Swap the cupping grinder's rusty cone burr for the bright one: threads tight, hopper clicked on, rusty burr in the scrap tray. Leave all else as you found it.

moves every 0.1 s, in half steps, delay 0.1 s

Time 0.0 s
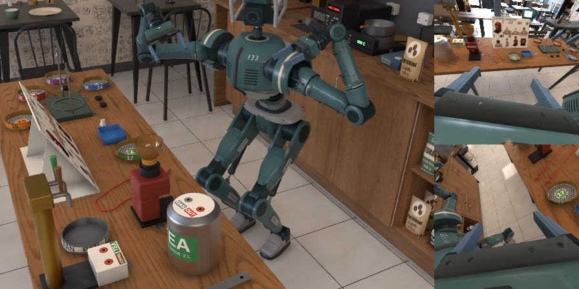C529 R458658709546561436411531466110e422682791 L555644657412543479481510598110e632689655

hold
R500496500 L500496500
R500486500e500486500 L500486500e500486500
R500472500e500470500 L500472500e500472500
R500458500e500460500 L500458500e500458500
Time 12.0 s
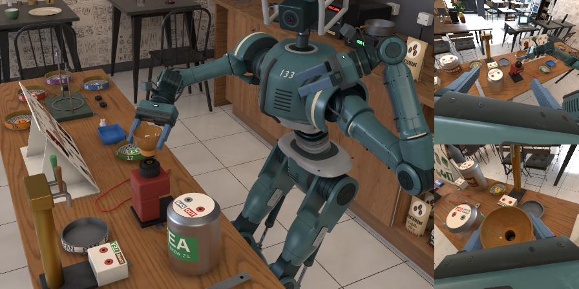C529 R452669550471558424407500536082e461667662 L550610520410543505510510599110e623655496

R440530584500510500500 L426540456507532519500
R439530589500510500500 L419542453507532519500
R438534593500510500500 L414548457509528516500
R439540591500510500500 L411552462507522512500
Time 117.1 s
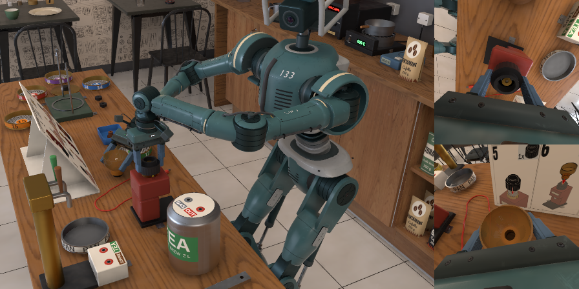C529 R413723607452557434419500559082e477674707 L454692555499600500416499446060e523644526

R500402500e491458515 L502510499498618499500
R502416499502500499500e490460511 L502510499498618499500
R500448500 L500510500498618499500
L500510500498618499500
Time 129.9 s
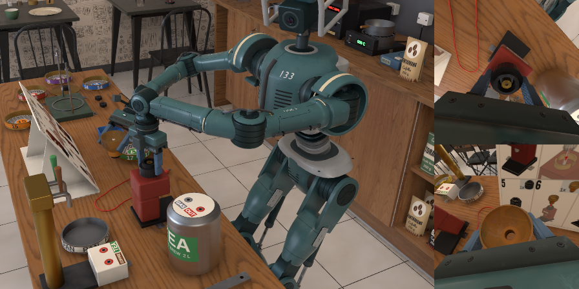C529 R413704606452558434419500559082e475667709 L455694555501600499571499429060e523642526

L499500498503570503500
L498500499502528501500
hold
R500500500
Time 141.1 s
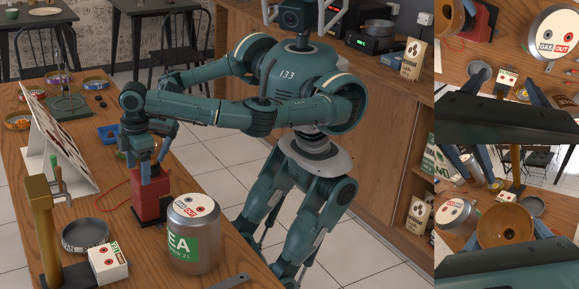C529 R452679550470557424407499536082e462669665 L454673515500600500554500416082e528631521

hold
R500488500499500498528
hold
hold
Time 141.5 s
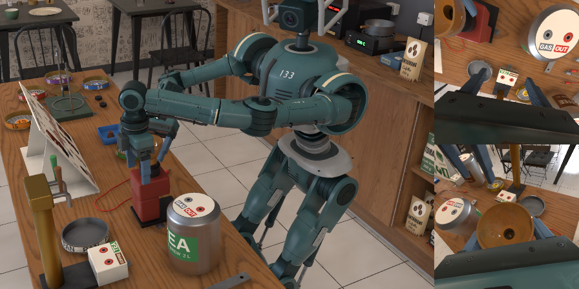C529 R452678550470557424407499536085e462669664 L454673515500600500554500416082e527631521

hold
hold
hold
R501498504
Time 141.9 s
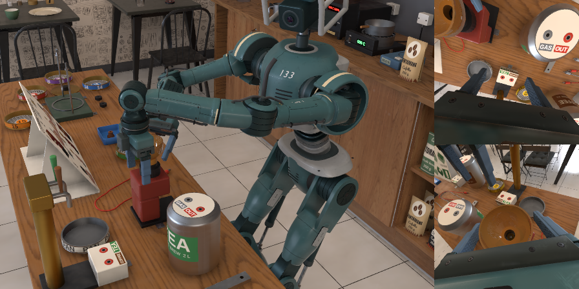C529 R452677550470557424407500536110e462668664 L454673515500600500554500416082e527631521

R508476523
R518450545
R523434564500502500500 L500500500
R523432572500504500500
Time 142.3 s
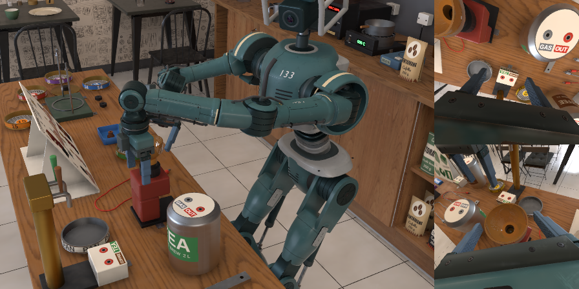C529 R454673555470557424407500537110e461666668 L454673515500600500554500416082e528631520

R521442571500506500500
R516454562502508499500
R508476539502506499500
R504492514
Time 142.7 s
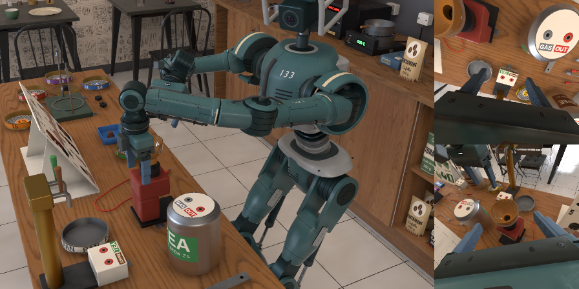C529 R458659570466558425409500541110e460660677 L454673515500600500554500416082e527631521

R500500500
hold
R500500500
hold
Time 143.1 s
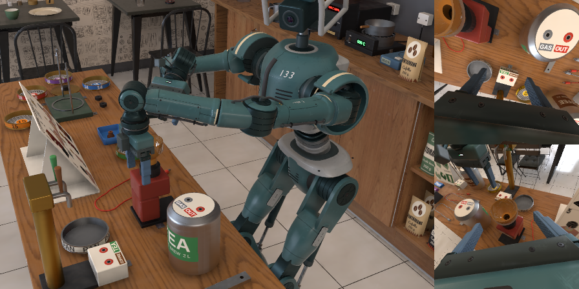C529 R458659571466558426409500541110e460660678 L454673515500600500554500416082e527631521

hold
hold
hold
hold
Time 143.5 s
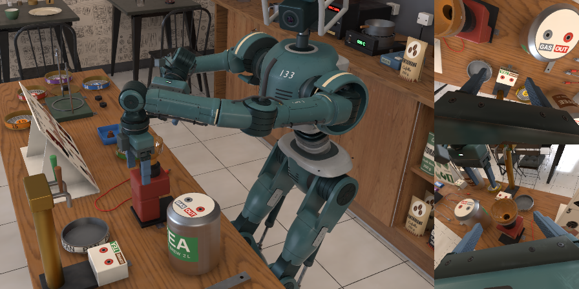C529 R458659571466558426409500541110e460660678 L454673515500600500554500416082e527631521

hold
hold
hold
hold
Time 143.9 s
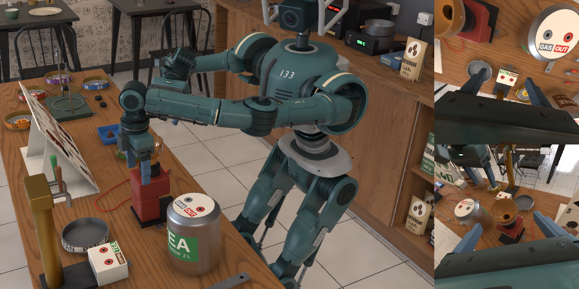C529 R458659571466558426409500541110e460660678 L454673515500600500554500416082e527631521

done
